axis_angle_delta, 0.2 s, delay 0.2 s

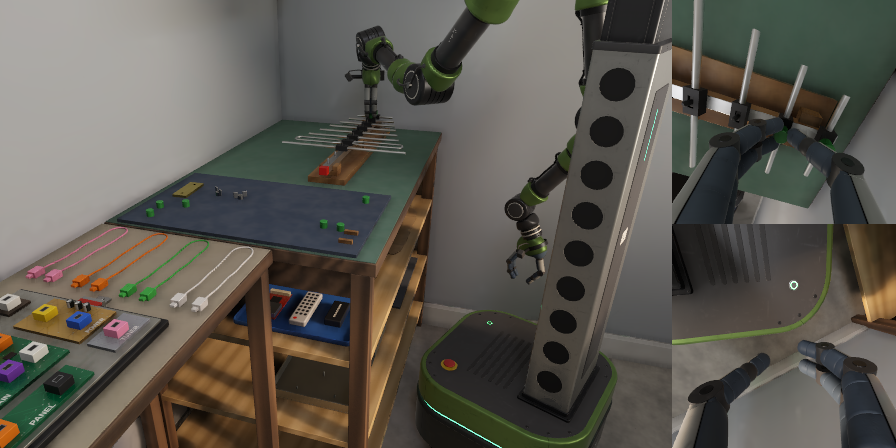R 103 -221 415, 12 0 -99, 99 0 12, 30, tips 0 -24 146, 12 23 147, -12 23 147. L 642 -109 881, -4 3 -100, 58 -81 -5, 5, tips 0 11 145, 12 -9 147, -12 -12 147. Base. Camera -360 1245 1260, 59 -69 -42, -76 -65 0

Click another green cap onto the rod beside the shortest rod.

right position: 0.0 0.0 0.0; gripper: 3.0; thumb: 0.0 0.0 0.1
left position: 0.0 0.0 0.0; gripper: 0.9; thumb: 0.0 0.2 0.0; index: 0.0 -0.2 0.0; middle: 0.0 -0.2 0.0
base: 0.0 0.0 0.0
